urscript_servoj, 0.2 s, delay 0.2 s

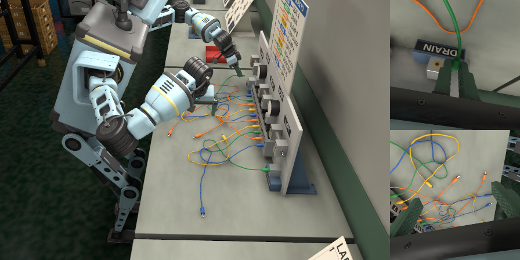R joints 106 75 -55 113 114 -102 -45, 405 -342 238, 0 34 -94, -100 0 0, 110. L joints 125 44 -109 96 70 -59 59, 638 249 84, 50 -1 -87, 2 100 -1, 12. Torso joints 416. Base. Camera 387 -1339 912, 1 80 -60, 100 0 2
servoj([1.8587, 1.3018, -0.9528, 1.9724, 1.9957, -1.7797, -0.7877]) # right
rq_move(0) # right
servoj([2.1822, 0.7652, -1.9032, 1.6671, 1.2219, -1.0268, 1.0263]) # left
rq_move(226) # left
set_torso([0.416])
set_base([0.000, 0.000, 0.0000])

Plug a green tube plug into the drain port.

servoj([2.1634, 0.7315, -1.8989, 1.6558, 1.2041, -1.0286, 1.0577]) # left
rq_move(254) # left
